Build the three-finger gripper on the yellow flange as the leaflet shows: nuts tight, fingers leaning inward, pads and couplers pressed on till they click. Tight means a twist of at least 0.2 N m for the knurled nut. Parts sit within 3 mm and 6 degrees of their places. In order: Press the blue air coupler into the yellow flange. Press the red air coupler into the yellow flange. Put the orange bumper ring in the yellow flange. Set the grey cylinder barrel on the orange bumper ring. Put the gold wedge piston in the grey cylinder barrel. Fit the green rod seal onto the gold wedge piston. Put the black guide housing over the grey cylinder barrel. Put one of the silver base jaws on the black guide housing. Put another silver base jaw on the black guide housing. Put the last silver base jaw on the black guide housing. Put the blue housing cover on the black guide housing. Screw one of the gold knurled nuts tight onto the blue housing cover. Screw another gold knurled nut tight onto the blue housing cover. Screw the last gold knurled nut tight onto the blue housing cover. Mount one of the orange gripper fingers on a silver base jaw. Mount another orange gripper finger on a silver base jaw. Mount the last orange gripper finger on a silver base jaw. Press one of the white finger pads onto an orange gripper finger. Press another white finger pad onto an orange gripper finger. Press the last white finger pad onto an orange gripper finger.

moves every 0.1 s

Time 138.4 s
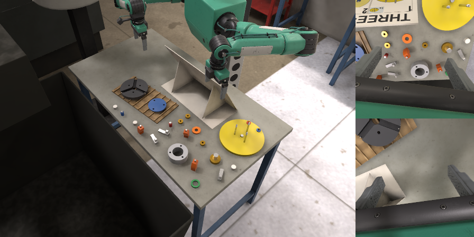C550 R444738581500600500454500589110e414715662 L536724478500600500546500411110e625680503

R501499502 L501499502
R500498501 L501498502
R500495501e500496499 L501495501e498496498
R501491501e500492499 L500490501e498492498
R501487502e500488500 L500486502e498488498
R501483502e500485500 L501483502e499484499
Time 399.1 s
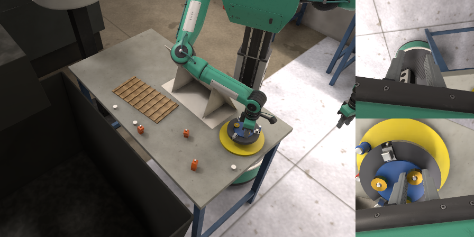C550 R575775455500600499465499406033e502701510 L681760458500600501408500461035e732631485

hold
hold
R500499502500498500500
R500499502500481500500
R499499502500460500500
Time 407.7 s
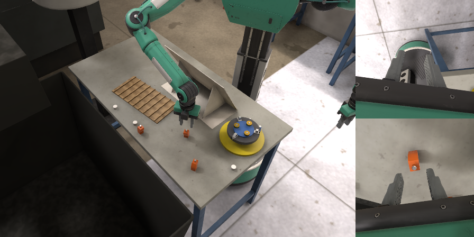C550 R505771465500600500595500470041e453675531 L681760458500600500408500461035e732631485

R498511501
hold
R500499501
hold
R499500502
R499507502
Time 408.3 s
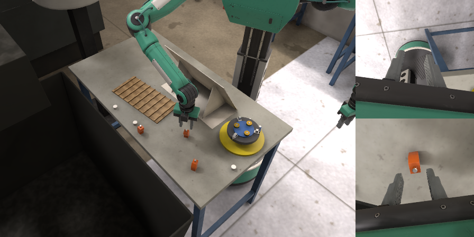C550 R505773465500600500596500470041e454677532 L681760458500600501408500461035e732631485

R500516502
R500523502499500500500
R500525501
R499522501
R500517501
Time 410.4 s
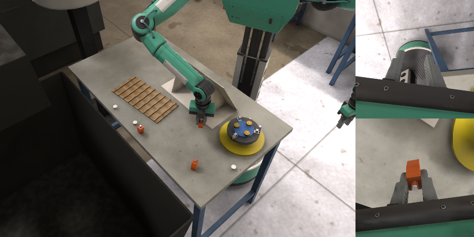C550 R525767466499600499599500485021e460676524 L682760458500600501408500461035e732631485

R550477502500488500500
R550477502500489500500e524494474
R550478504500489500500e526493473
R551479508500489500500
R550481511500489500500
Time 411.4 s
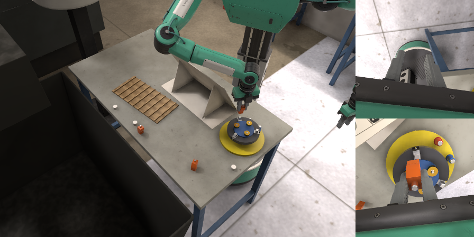C550 R570756477500600499598500520021e484676504 L681760458500600500408500461035e732631485

R504519505
R500512502
R499504501500500500500
hold
hold
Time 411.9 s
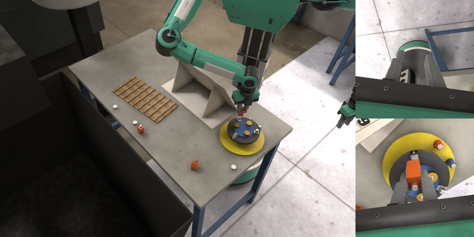C550 R571761477500600499598500520021e486680504 L681760458500600500408500461035e732631485

R501505501
R501511501
R501511501
R500507501
R500506501
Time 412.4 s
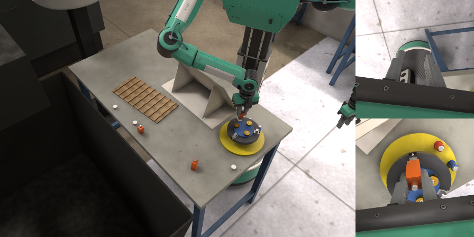C550 R571766477500600499598500520021e487682505 L681760458500600501408500461035e732631485

R500508502
R500508501
R499507501
hold
hold
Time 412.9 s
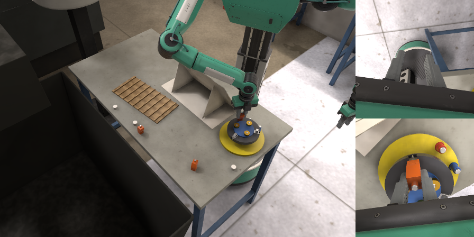C550 R571769477500600499598500520021e488684506 L681760458500600501408500461035e732631485

R500499501
hold
R500499501500500500514
R499499501500500500510e502497498
Re502497498
hold
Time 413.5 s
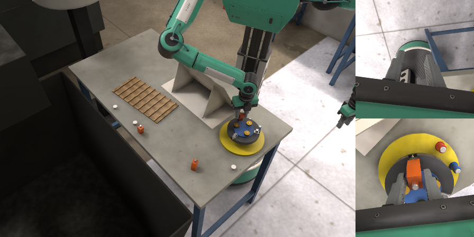C550 R571769477500600500598500520031e488683505 L681760458500600501408500461035e732631485

R500497502
R500486502
R499473501500500500509
R496465500
R492463497
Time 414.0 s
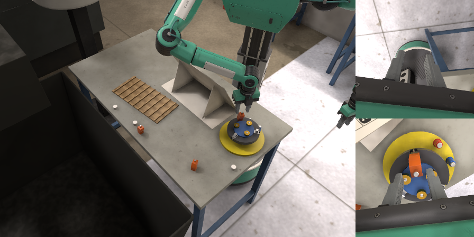C550 R570758477500600499598500520040e486679504 L681760458500600501408500461035e732631485

R481474490500499500500
R468488482500497500500
R458500479500496500500
R453507479500495500500
R449510483500494500500e475491515
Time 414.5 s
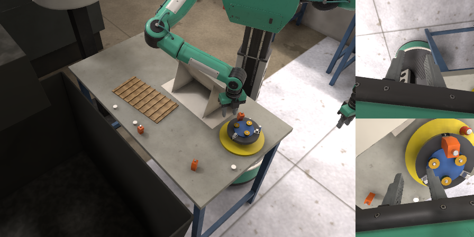C550 R551755467500600500596500527040e475672508 L681760458500600501408500461035e732631485

R447508489499494500500
R446506495499494500500
R445505499500494500500
R444504501500493500500
R444503503500493500500
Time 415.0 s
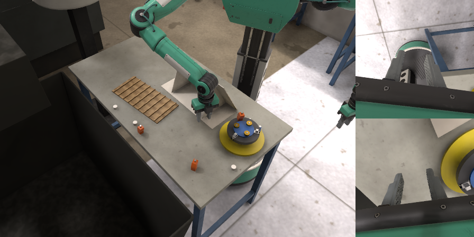C550 R522759464500600499592501539040e459667520 L681760458500600500408500461035e732631485

R445503505500494500500
R445503507500494500500e477489526
R445503507499494500500
R445502507499494500500
R445502507500494500500
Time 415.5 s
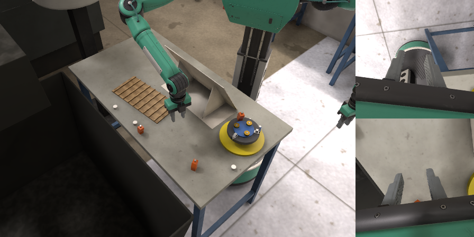C550 R492760467500600499587501549040e447663535 L681760458500600501408500461035e732631485

R445502507500494500500
R445502507500494500500
R445503507500494500500
R445506506499494500500e492497517
R447509506499494500500
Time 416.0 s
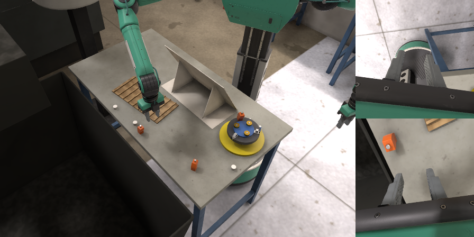C550 R463763470500600499581501559040e440661548 L681760458500600500408500461035e732631485

R453514506500496500500
R462520505500498500500
R477522503
R491519501
R499511501
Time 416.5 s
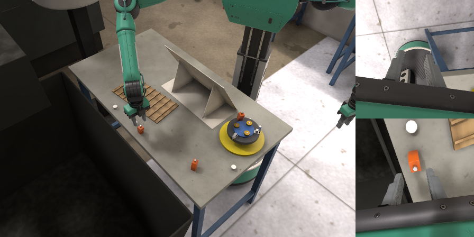C550 R449773472500600499579500561040e441666550 L681760458500600501408500461035e732631485

R500503501
hold
hold
hold
R499509502500497500500
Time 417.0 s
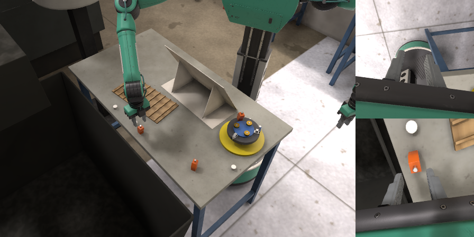C550 R449774472500600499579501561040e441666549 L681760458500600500408500461035e732631485

R498518503500495500500
R499524503
R500524501499499500500
R500522501
R500516501
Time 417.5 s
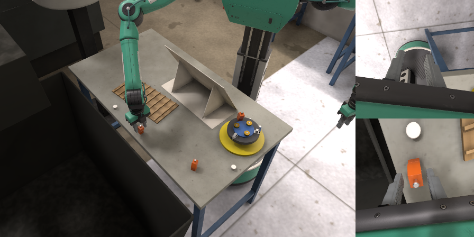C550 R448786472500600499576500565040e444673547 L681760458500600500408500461035e732631485

R500508501
hold
hold
R500499502500500500460
hold
hold
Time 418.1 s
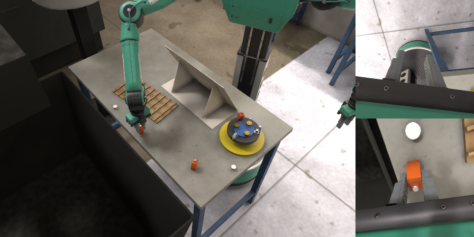C550 R449787473500600499576500565021e445675546 L681760458500600500408500461035e732631485

hold
hold
hold
R501487501
R505475500500499500500
R517468499500495500500e493480500
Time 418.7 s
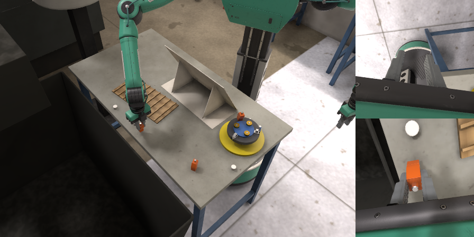C550 R450781472500600499575501566021e443672548 L681760458500600501408500461035e732631485

R531468497500492500500
R538472496500487500500
R541478495500484500500
R541483495500482500500
R541485495500482500500
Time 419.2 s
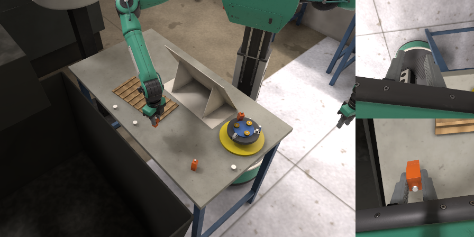C550 R471769469500600499555501583021e442664544 L681760458500600501408500461035e732631485

R541487496500482500500
R541487496500482500500
R541487496500481500500e510495479
R541487495500481500500e512493476
R541487495500482500500
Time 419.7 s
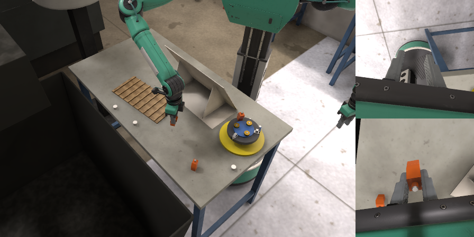C550 R493762466500600499524501597021e447661535 L681760458500600501408500461035e732631485

R541487496500482500500
R540487496500482500500
R540487495500482500500
R540488495500482500500
R541487495500482500500
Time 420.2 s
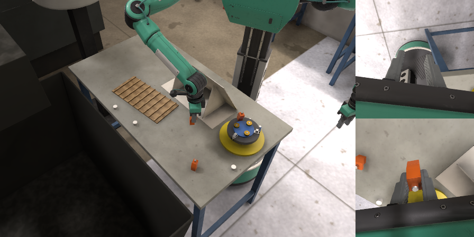C550 R515756462500600499490501600021e455660523 L681760458500600501408500461035e732631485

R541487496500482500500
R540487496500482500500
R540487496500482499500e524494475
R540487496500481499500
R541488495500481500500
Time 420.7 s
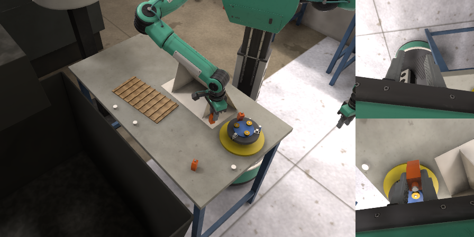C550 R537749459500600499457501590021e466657510 L681760458500600501408500461035e732631485

R541488495500482500500
R544490495500483500500
R545493495500484500500
R541500495499488500500
R533509496499493500500
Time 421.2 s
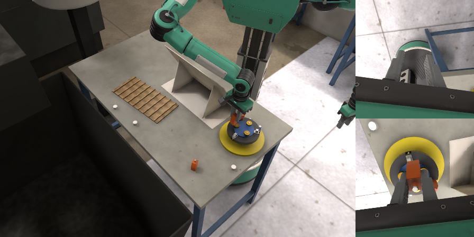C550 R560747456500600499434501575021e483657499 L682761458500600501408500461035e732631485

R520521499
R507529500
R500528501
R499521501
R500510501
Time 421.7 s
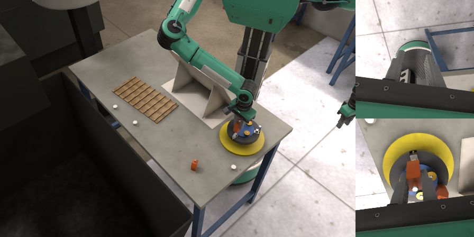C550 R564760455500600499434501575021e490666497 L681760458500600500408500461035e732631485

R500503502
hold
hold
R499506502501498499500
R499512502501497499500
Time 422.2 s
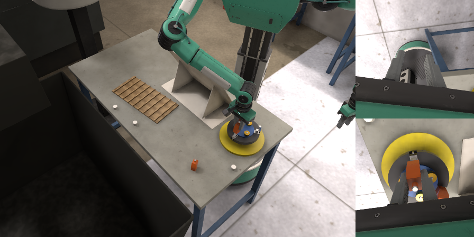C550 R564763455501600500432500573021e490667498 L681760458500600501408500461035e732631485

R500511501
R500507501
R500507502
R499508502500500500500
R499508501
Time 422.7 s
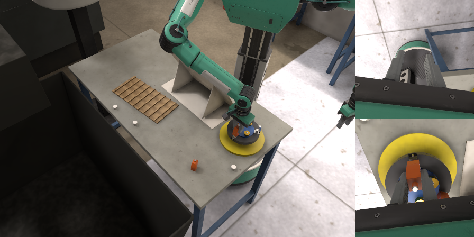C550 R564768455501600500432500573021e492671498 L681760458500600501408500461035e732631485

R499507500
hold
hold
hold
R499499502500500500514
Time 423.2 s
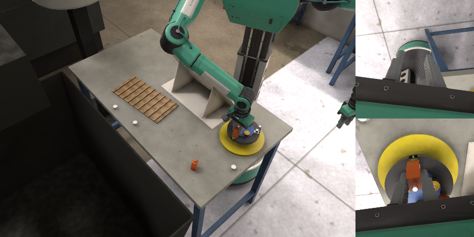C550 R564769455501600500432500573022e492672498 L681760458500600501408500461035e732631485

R499499502500500500510
hold
hold
R500492501
R500479501
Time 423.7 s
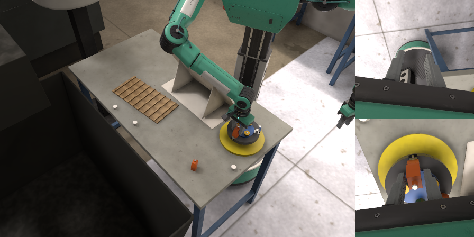C550 R564767455501600500432500573031e492671498 L681760458500600501408500461035e732631485

R498468500500501500509
R494465499500503500500
R491471497500508500500
R486482493500514500500
R485491491500518500500
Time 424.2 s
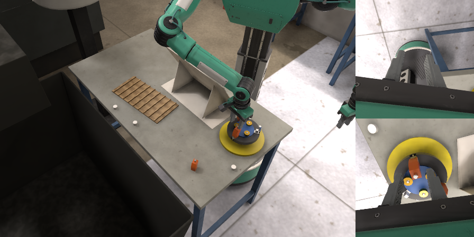C550 R559754452501600500443500582040e486663498 L681760458500600501408500461035e732631485

R486496491500519500500
R487498493500519500500
R488500494500519500500
R488500494500519500500e498499501
R488500494500519501500
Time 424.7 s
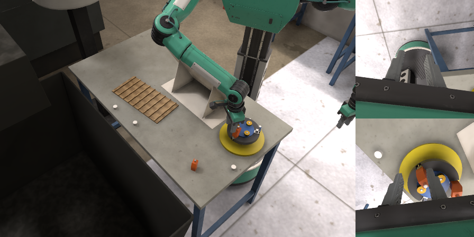C550 R552753448501600500476500597040e483663500 L681760458500600500408500461035e732631485

R488500494500519501500
R489501494500520500500
R488501493500520500500
R488501494500519500500
R488501494500518500500
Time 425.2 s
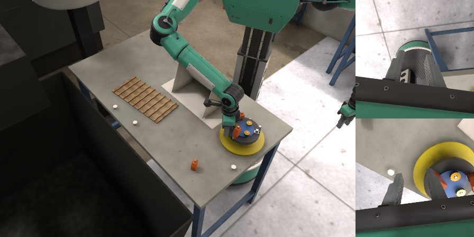C550 R546754444501600500512500599040e482664501 L681760458500600501408500461035e732631485

R488501494500519500500
R489501494499519500500
R489502494499519500500
R488502494500519500500
R488502494500519500500
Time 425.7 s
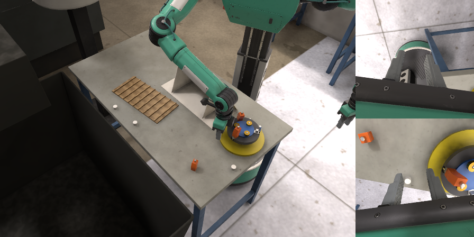C550 R540756440501600500546500589040e480666502 L681760458500600501408500461035e732631485

R488502493500519500500
R489502493500519500500
R489502494500519501500
R489502494500519501500
R488502494499519500500
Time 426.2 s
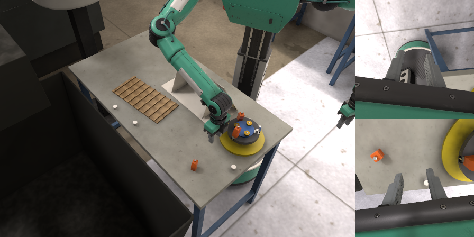C550 R534757435500600500574500567040e480667503 L681760458500600501408500461035e732631485

R488502494499519500500
R488502494500519500500
R489502494500519500500
R489503494500519500500
R489503494500519500500
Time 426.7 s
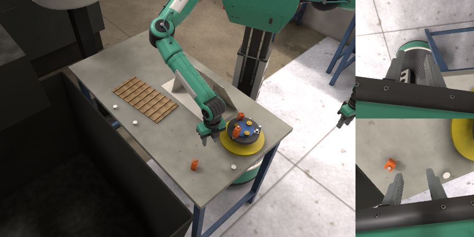C550 R528759431500600500593500537040e480669504 L681760458500600501408500461035e732631485

R489503494499519500500
R489503494499519500500
R488504494500519500500
R489504494500519500500
R490504494500519500500
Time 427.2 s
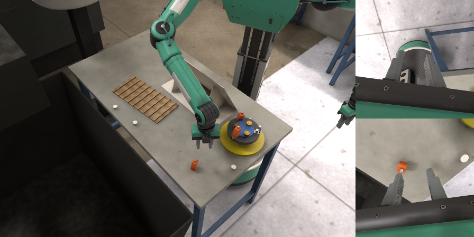C550 R522762427501600500600499502040e481672504 L681760458500600501408500461035e732631485

R489504494500519500500
R489505494500519500500
R489506494499519500500
R488509494499519501500
R487513493500518501500
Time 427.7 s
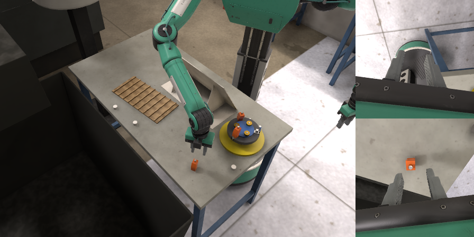C550 R516766424500600499594500467040e483674504 L681760458500600500408500461035e732631485

R489517494500514500500
R493519496499508500500
R497515500499504500500
R499506501
hold
